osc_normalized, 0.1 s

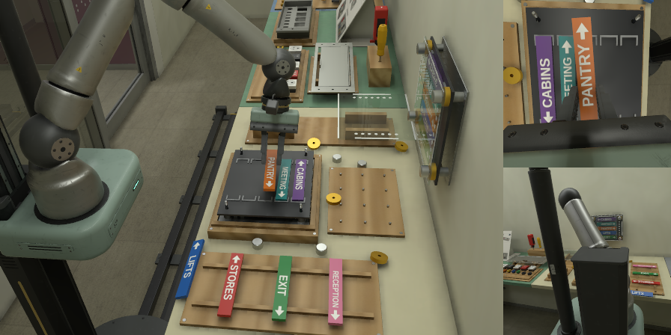R 473 177 100, -8 -32 -94, -99 -7 11, 25. Base. Camera 609 -786 786, -15 79 -59, 99 14 -7

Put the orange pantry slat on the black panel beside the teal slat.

[-0.015, 0.019, -0.041, -0.006, -0.008, -0.020, 1.00, 0.000, 0.000, 0.000]
